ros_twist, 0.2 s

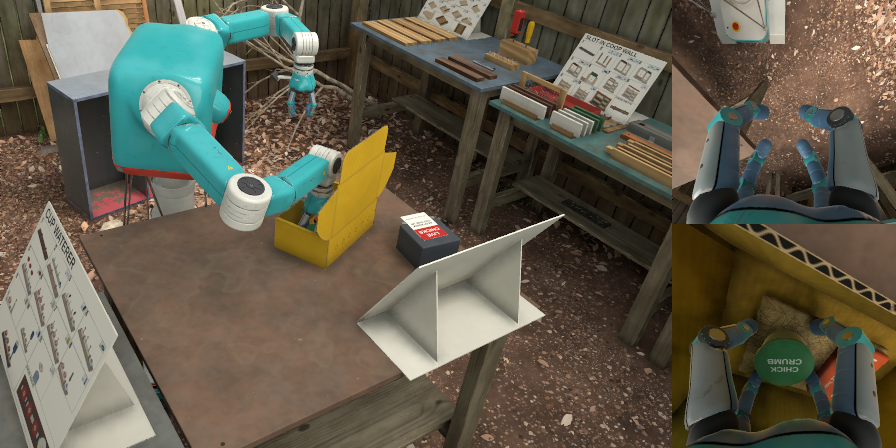R 414 -289 790, 0 0 -100, 82 57 0, 77, tips 0 -46 123, 45 0 123, 0 45 123, -45 0 123. L 374 220 911, 0 -1 -100, -71 70 -1, 47, tips 0 30 124, 30 0 123, 0 -30 123, -31 0 123. Base. Camera 286 -1617 1706, 11 83 -55, 99 -7 9

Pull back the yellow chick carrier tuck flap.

right_twist: {linear: {x: -0.001, y: 0.000, z: 0.133}, angular: {x: 0.00, y: 0.00, z: 0.00}}
right_gripper: {position: 0.078}
right_thumb: {thumb_x: 0.000, thumb_y: 0.000, thumb_z: 0.000}
right_index: {index_x: 0.000, index_y: 0.000, index_z: 0.000}
right_middle: {middle_x: 0.000, middle_y: 0.000, middle_z: 0.000}
right_ring: {ring_x: 0.000, ring_y: 0.000, ring_z: 0.000}
left_twist: {linear: {x: 0.000, y: 0.000, z: 0.000}, angular: {x: 0.00, y: 0.00, z: 0.00}}
left_gripper: {position: 0.047}
left_thumb: {thumb_x: 0.000, thumb_y: 0.000, thumb_z: 0.000}
left_index: {index_x: 0.000, index_y: 0.000, index_z: 0.000}
left_middle: {middle_x: 0.000, middle_y: 0.000, middle_z: 0.000}
left_ring: {ring_x: 0.000, ring_y: 0.000, ring_z: 0.000}
cmd_vel: {linear: {x: 0.000, y: 0.000}, angular: {z: 0.00}}
